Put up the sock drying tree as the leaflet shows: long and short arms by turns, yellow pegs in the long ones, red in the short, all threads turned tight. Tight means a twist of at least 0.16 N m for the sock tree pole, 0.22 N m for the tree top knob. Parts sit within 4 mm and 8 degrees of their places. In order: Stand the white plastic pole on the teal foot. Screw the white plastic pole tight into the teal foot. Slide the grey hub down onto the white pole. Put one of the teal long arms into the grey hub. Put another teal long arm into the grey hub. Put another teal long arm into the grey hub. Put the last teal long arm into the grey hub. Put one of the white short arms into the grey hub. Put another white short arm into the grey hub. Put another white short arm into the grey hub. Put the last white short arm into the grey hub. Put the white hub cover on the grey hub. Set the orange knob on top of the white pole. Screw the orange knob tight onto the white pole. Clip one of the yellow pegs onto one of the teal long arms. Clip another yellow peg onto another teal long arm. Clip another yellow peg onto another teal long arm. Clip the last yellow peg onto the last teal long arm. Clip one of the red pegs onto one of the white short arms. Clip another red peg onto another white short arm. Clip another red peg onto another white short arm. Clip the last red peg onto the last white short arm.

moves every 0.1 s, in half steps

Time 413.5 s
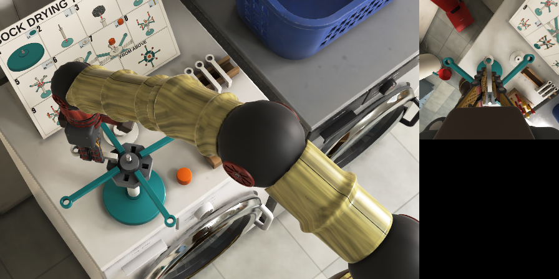C565 R455808387500600500517500599011e527681335

hold
hold
hold
hold
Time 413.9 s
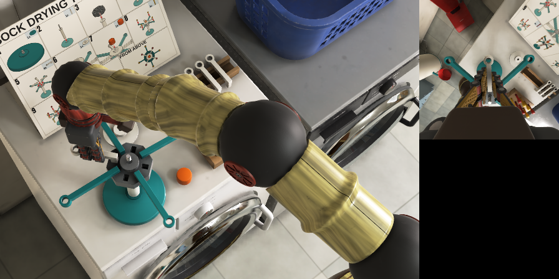C565 R455807387500600500517500599011e528680335

hold
hold
R504492500500504500500
hold
R502496500
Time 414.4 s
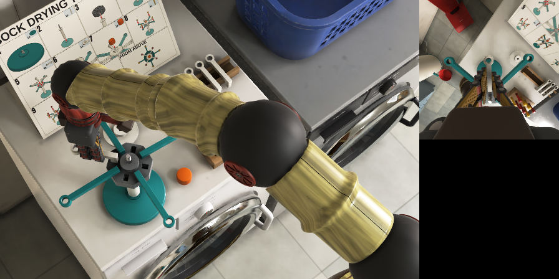C565 R456807387500600500519500598011e528680334

R502502500
R502506500
R504506500
R504506500
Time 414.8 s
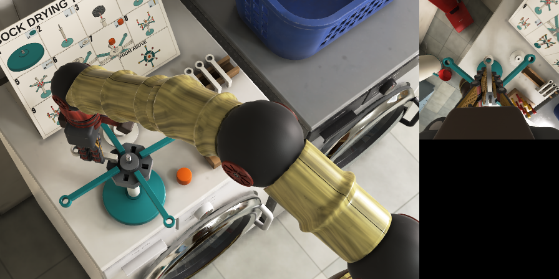C565 R455808387500600500519500598011e527681335

R504504500
R504506500
R504506500
R504506500
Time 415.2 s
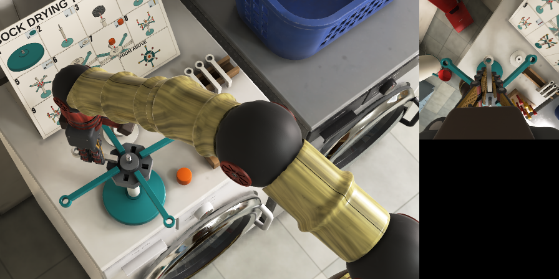C565 R455810387500600500519500598011e527682335

R504504500
R504502500
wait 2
R504498500500500500511
hold
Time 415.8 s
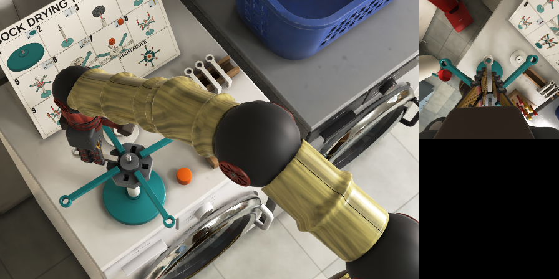C565 R455811387500600500519500598011e526683336

hold
hold
hold
hold
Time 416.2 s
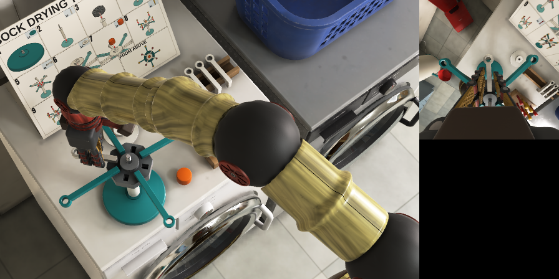C565 R455811387500600500519500598022e526683336

R502490498
R502474500
R510460507500504500500
R526456528500510500500
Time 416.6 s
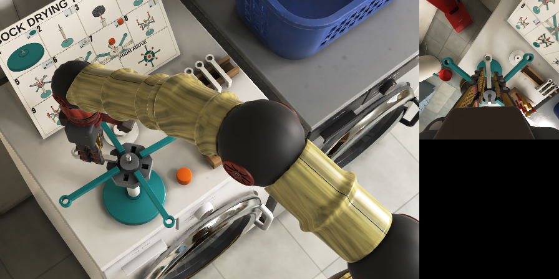C565 R456806388500600500521500598022e528681335

R544464551500516500500
R563480577500522500500
R576496592500526500500
R581508596500528500500
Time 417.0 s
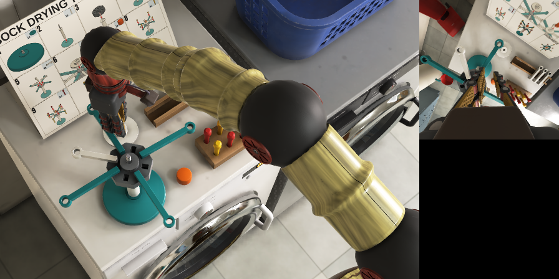C565 R469804404500600500536500593022e534679341

R580516594500528500500
R578526592500528500500
R576536592502528500500
R574548587502526500500
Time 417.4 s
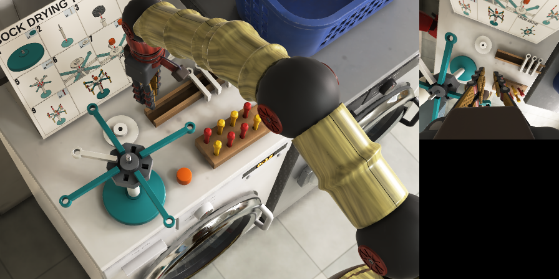C565 R485810424500600499555501584022e540684353

R570554585502526500500
R568560581502524500500
R567566577502524498500
R563572575502524498500
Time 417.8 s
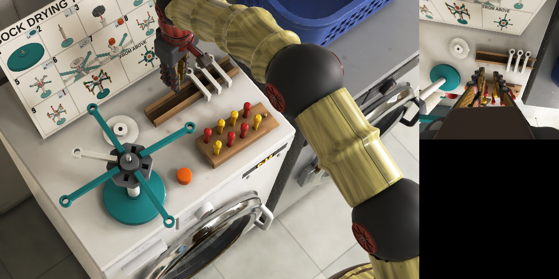C565 R497822440500600499567501574022e545696365

R559578570502522500500
R556584564502520500500
R548582556504518500500
R533570538504512500500
